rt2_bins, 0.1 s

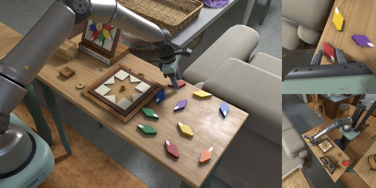R 703 -166 24, 16 -33 -93, -89 -45 0, 46. Base. Camera -35 -566 809, 54 44 -72, 63 -78 0

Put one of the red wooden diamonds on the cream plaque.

0 128 128 128 129 127 128 149 128 128 128
